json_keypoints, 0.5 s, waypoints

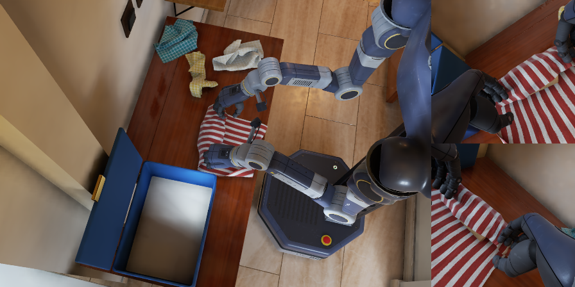R 465 -44 54, -4 13 -99, 97 24 0, 25, tips 15 27 124, 21 66 125, 4 68 125, -12 66 122, -28 68 109. L 458 113 54, -1 -14 -99, -100 -1 1, 25, tips 15 -27 124, 21 -66 125, 5 -69 125, -13 -66 122, -28 -68 110. Base. Camera 402 538 1233, 7 -37 -93, -97 -23 2
{"right": {"points": [469.8, -59.5, 172.5, 443.7, -49.4, 53.6, 487.2, -38.7, 53.5], "thumb": [14.9, 27.5, 124.2], "index": [21.2, 66.2, 125.0], "middle": [4.3, 68.2, 124.8], "ring": [-12.3, 66.3, 121.7], "little": [-27.8, 68.1, 109.3]}, "left": {"points": [459.1, 130.2, 172.9, 435.5, 113.0, 54.3, 480.8, 113.3, 54.0], "thumb": [14.8, -27.2, 124.4], "index": [20.5, -66.1, 125.0], "middle": [4.6, -68.8, 124.6], "ring": [-12.6, -65.8, 121.6], "little": [-27.8, -67.6, 109.5]}, "base": [0.0, 0.0, 0.000]}

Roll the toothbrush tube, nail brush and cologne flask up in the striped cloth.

{"right": {"points": [444.7, -58.5, 172.7, 419.4, -48.1, 53.9, 460.9, -37.8, 53.7], "thumb": [14.5, 27.8, 124.2], "index": [20.9, 65.5, 124.9], "middle": [4.2, 66.3, 125.4], "ring": [-12.2, 66.4, 121.7], "little": [-27.7, 68.3, 109.3]}, "left": {"points": [434.3, 130.5, 172.9, 411.9, 113.3, 54.4, 454.6, 113.5, 53.9], "thumb": [14.8, -27.8, 124.4], "index": [20.6, -65.9, 125.0], "middle": [4.4, -65.7, 125.5], "ring": [-12.6, -66.1, 121.6], "little": [-27.9, -67.9, 109.5]}, "base": [-0.1, 0.0, 0.000]}
